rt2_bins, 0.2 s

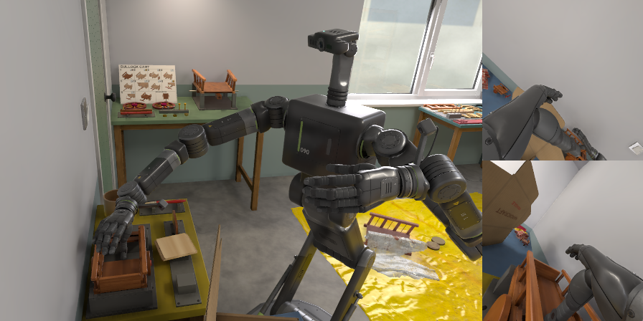R 714 -160 114, 51 48 -71, 51 49 70, 96, tips 14 -24 116, 21 117 117, 4 118 119, -12 118 115, -28 114 95. L 509 294 470, 24 -95 -19, -97 -23 -8, 96, tips 15 12 123, 21 -106 124, 4 -106 125, -13 -107 122, -28 -104 102. Base. Camera 1104 641 789, -66 -63 -41, -71 71 6

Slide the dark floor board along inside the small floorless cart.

0 124 122 133 127 129 128 0 128 128 128 128 128 128 128 128 128 128 128 128 128 128 128 128 128 128 128 128 128 0 128 128 128 128 128 128 128 128 128 128 128 128 128 128 128 128 128 128
